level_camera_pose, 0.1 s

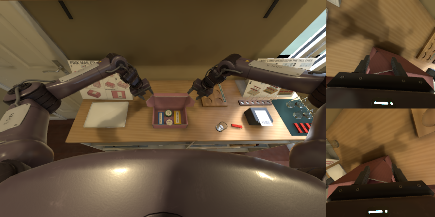R 192 570 418, -32 94 12, 88 34 -32, 60. L -100 570 418, 32 94 11, 88 -34 33, 60. Base. Head 0 60. Camera 761, 0 87 49, 100 0 0
R548642354468594512588534468060 L475642354532594511588466533060 B500500500 E500500

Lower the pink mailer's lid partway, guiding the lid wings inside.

R546642354 L477642354 E501500
